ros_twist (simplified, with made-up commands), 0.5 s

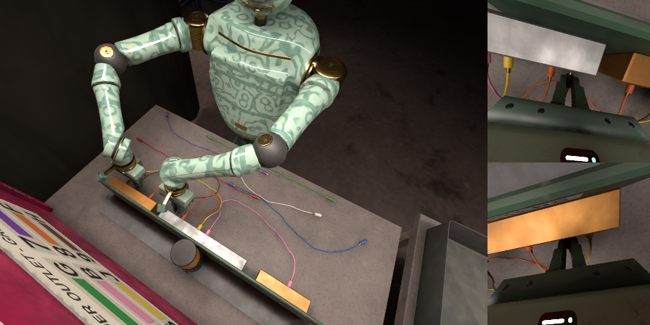R 558 -221 61, 10 1 -100, 0 -100 -1, 12. L 559 -23 59, 24 0 -97, 0 -100 0, 11. Base. Camera 692 297 842, -47 -23 -85, -50 86 4

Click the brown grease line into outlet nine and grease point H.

right_twist: {linear: {x: 0.036, y: 0.000, z: 0.000}, angular: {x: 0.00, y: -0.04, z: 0.00}}
right_gripper: {position: 0.000}
left_twist: {linear: {x: 0.035, y: 0.001, z: 0.000}, angular: {x: 0.00, y: -0.04, z: 0.00}}
left_gripper: {position: 0.000}
cmd_vel: {linear: {x: -0.001, y: 0.000}, angular: {z: -0.001}}
